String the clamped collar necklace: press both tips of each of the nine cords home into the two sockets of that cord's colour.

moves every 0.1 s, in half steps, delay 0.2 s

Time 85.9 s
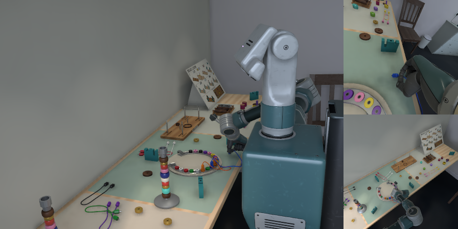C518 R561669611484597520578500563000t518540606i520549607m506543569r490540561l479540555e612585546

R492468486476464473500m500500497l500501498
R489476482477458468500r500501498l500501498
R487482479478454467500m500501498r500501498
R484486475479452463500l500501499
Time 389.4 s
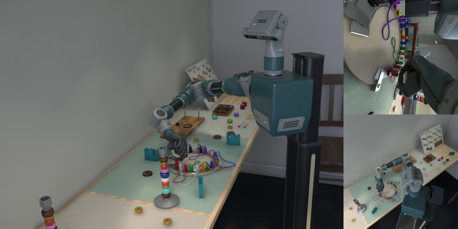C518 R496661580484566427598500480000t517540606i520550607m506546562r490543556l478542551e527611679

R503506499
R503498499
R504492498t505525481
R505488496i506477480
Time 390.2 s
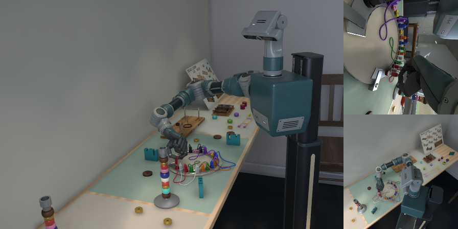C518 R497659580485567427598500480000t517540606i520550607m506546562r490543556l478542551e527611680

hold
Rt502513492i503488491m500500501r500500501
Rr500499501l501500501
hold
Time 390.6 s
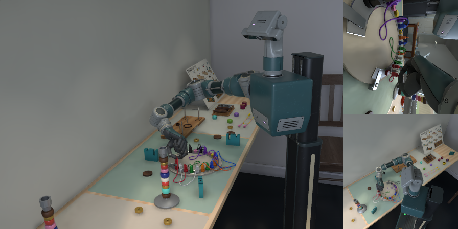C518 R497659580485567427598500480000t517540607i519550608m507546561r490544555l477542550e528611680

hold
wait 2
R502502497
R501504494
R503506495
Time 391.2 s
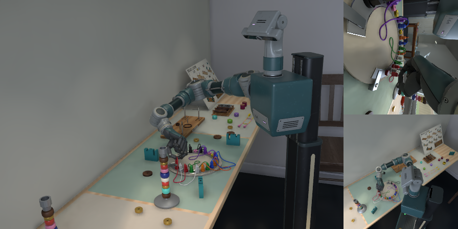C518 R497659580485567427598500480000t517540607i519550608m507546562r490543556l478542551e528611680

R502504497
R504504498
R503506499
R503508499
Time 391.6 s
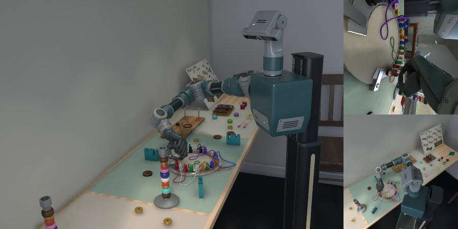C518 R496661580485567427598500480000t517540607i519550608m507546562r490543556l478542551e527611679

R503510502
R503512502t503514491i503486490
R502514501t503517489i504484488
Rt503519487i504482486
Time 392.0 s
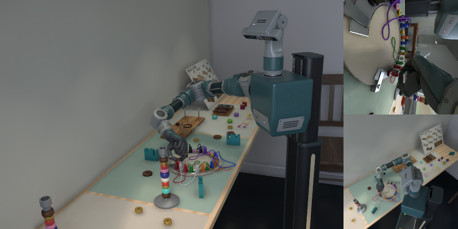C518 R497662580485566427598500480000t517540607i519550608m507546562r490543556l478542551e527612679

Rt504521485i505481484
Rt504523483i505479482
Rt505525480i506477479
Rt505525481
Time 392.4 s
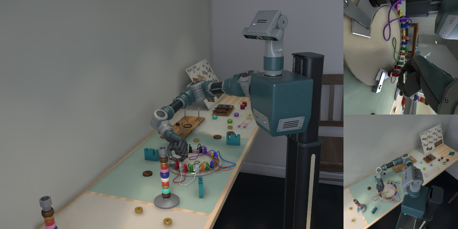C518 R497662580485567427598500480000t517540606i519550607m507546562r490543556l478542551e528612679

R499508497
R498510496
R498518496i506477480
R499524497
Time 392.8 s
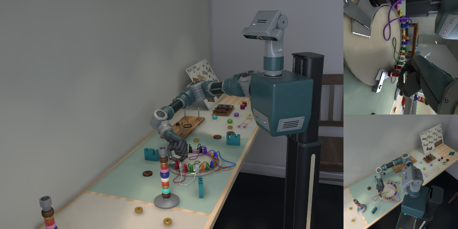C518 R497662580485567427598500480000t517540606i519550607m507546562r490543556l478542551e527612679

R500526500
R501526503
hold
hold
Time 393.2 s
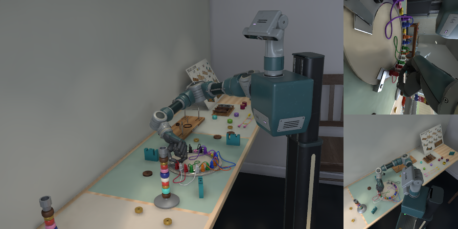C518 R496663579485566427598500480000t517540606i519550607m507546562r490543556l478542551e527613678

R501514503
R502504504
R502496504e502490505
R504490505
R505490503t505525480i506477479
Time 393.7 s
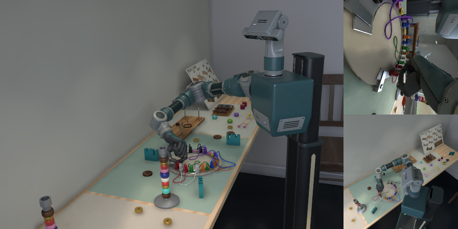C518 R496663579485567427598500480000t517540606i519550607m507546562r490543556l478542551e527613679

hold
hold
R503496499
Rt505525480
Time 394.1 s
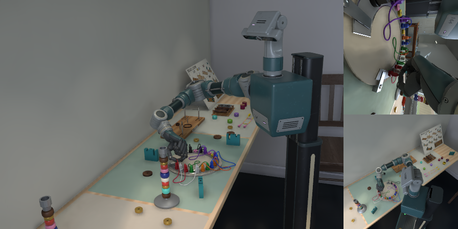C518 R497662580485567427598500479000t517540607i519550608m507546562r490543556l478542551e527611680

R502498501t504518487i504485486m500500502r500499502l501499502
R502500501t502503496i501501496m500499507r500499503l501499503
Rt501491500i499513500m500497508r500498508l501497507
R503498499t501488501i498515500m500499508r500499505l500499504
R503492499t500488502i497513501m500500506
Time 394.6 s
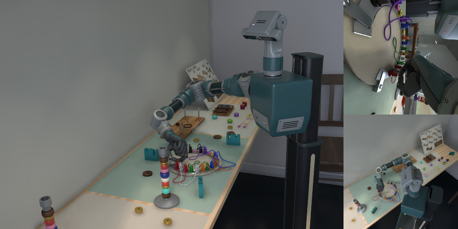C518 R496662580485567427598500480000t517539606i520552607m507545567r490542558l479541553e527611680

R504484500t500495500i499505500r500500502l500500502
R507474508504500500500
R512468520508500498500t500501499i500499500r500500502
R520462539513502498500t500501500r500500502l500500501
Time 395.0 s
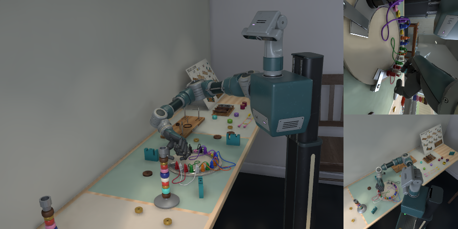C518 R497660581485567427598500480012t518528607i517566607m507544574r490541564l478540558e528611680

R530462553516504495500
R536466571524504495500r500499501l500499501
R541474583527504492500
R541480583527504492500
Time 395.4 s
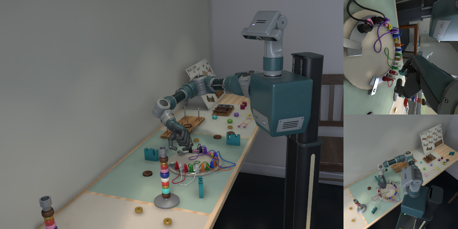C518 R501653590485574434597500478010t518529606i517565607m507544574r490541566l478540559e532606685

R537486574525504493500l501500500
R528488557519504495500
R519492540514502496500
R513496521508500498500
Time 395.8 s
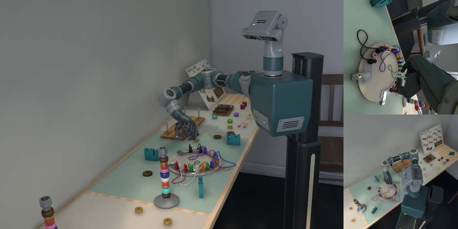C518 R508650607487585450597500475010t518529606i517565607m507544574r490540566l479539560e542600693

R508498507505500498500
hold
hold
hold
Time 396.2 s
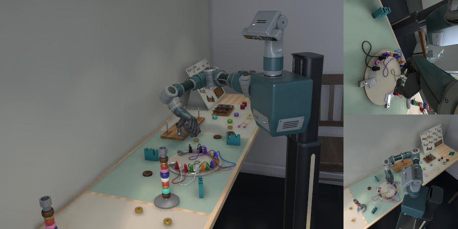C518 R510649612488588454597500474010t518529606i517565607m507544574r490540566l479539560e546598695

B499499500
B495497500
B487492500
B476486499
R505498503 B466480498
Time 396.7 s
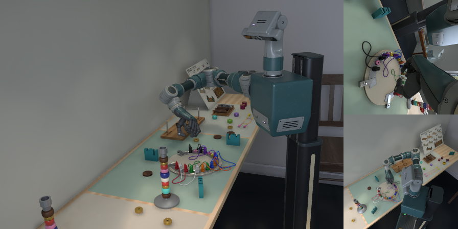C518 R510649612488588454597500474010t518529606i517565607m507544574r490540566l479539560e546598695

B457475498
B450471498
B445468498
B442466497
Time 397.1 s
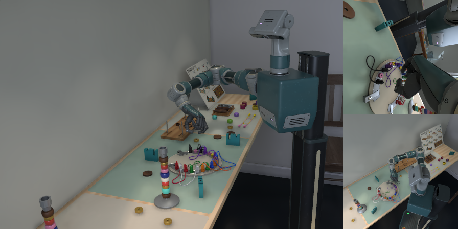C518 R522649623488588454597500474010t518529606i517565607m507544574r490540566l479539560e558598705

B441465497
B441465497
B442466498
B445468498
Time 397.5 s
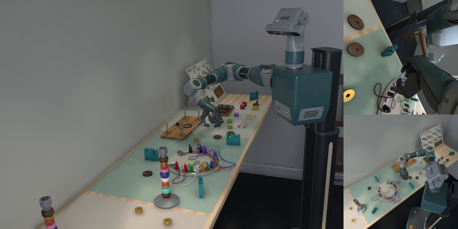C518 R542649642487588455596500473010t518529606i517565607m507544574r490540566l479539560e579598724

B450471498
B458475498
B466480499
B475485499
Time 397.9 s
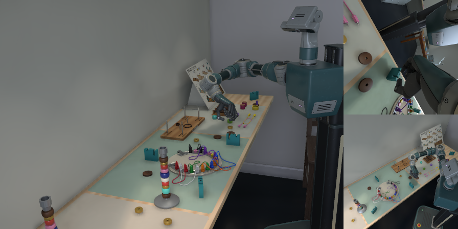C518 R563649660487588455596500472010t518529606i517565607m507544574r490540566l479539560e600598742

B484491499
hold
hold
hold
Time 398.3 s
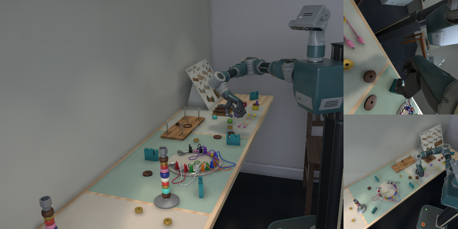C518 R573649669486588455596500472010t518529606i517565607m507544574r490540566l479539560e610598751

hold
hold
hold
hold
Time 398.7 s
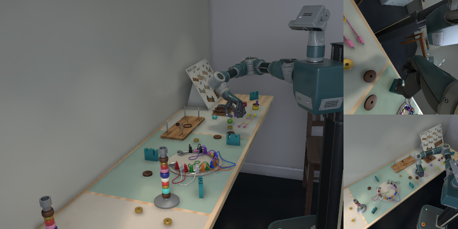C518 R573649668487588455596500472010t518529606i517565607m507544574r490540566l479539560e610598750

hold
R503500499
R509500512505500498500
R515502527508502498500
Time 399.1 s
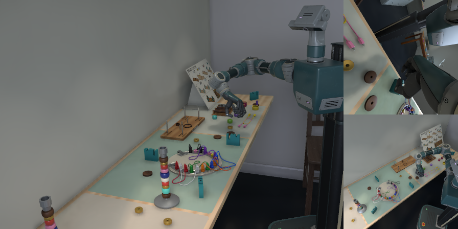C518 R573649669487588455596500472010t518529606i517565607m507544574r490540566l479539560e610598751

R524506543514504496500
R533510560520504493500
R544512580526504490500
R550514595531506490500
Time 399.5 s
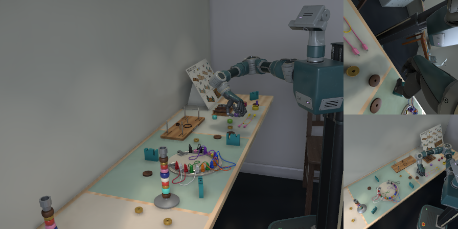C518 R575650674487591460596500471010t518529606i517565607m507544574r490540566l479539560e614597752

R552514603534506489500
R554514604535506487500
R553516606535506487500
R553516606535506487500
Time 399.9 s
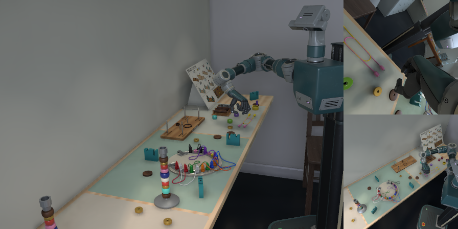C518 R585653694493598479595500467010t518529606i517565607m507544574r490540566l479539560e626593757

R553516606533506486500
R554516604533506486500
R551522598531506485500e542486503
R543526586529506489500
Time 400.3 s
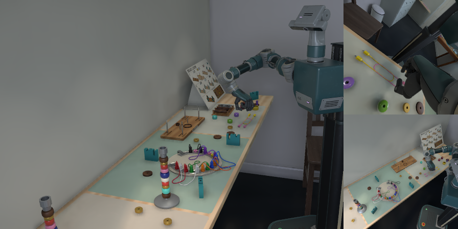C518 R596656717501600503593500463010t518529606i517565607m507544574r490540566l479539560e638588759

R534528570524504490500
R527528554518502492500
R520526534512502495500
R512520520508502498500
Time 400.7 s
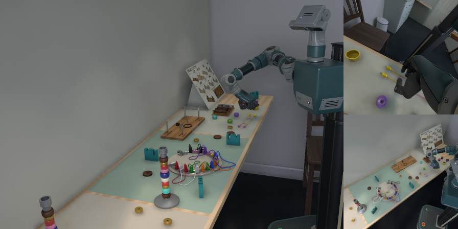C518 R605661737510597522592500460010t518529606i517565607m507544574r490540566l479539560e645585759

R507512508
R502506501
hold
hold
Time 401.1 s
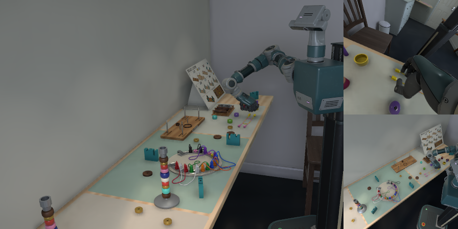C518 R608665743513595528591500459010t518529606i517565607m507544574r490540566l479539560e645585759

hold
hold
hold
R499498497
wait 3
R509500492500506500500
R516502484500510500500
R522508481500514500500
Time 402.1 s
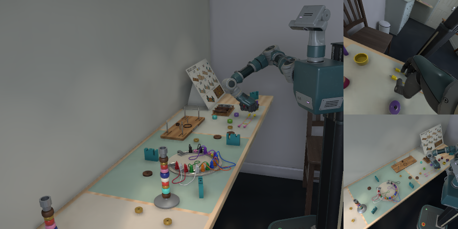C518 R607666742512595528591500459010t518529606i517565607m507544574r490540566l479539560e644585759

R525514480500516500500
R523520483500514500500
R517522487500510500500
R508524493
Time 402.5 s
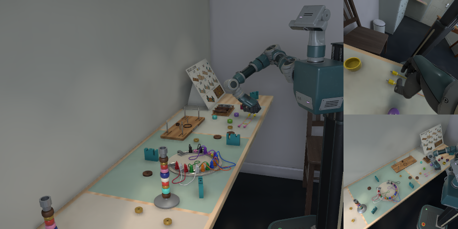C518 R611667739515595527587500451010t518529606i517565607m507544574r490540566l479539560e646584759

R502526497
R499522497
R501516498
hold
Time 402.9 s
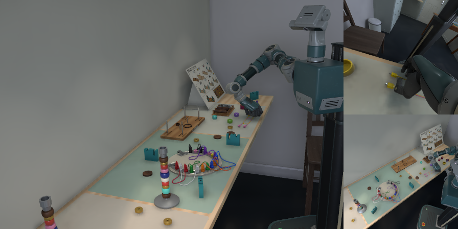C518 R614672738516595526585500447010t518529606i517565607m507544574r490540566l479539560e645584759

R501518498
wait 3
R502520497
hold
R503522495
R504524493
R506526494
R507528492
R500500500500500500500t499498502i500502503
Rt498498502i499503503
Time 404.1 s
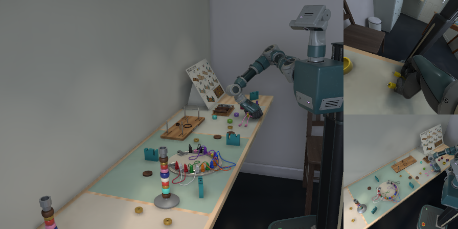C518 R614675737516595527585500447009t519530605i518563606m507544574r490540566l479539560e644585759

Rt498497502i499504503
Rt498496502
Ri499504503
Rt498495503i499504504
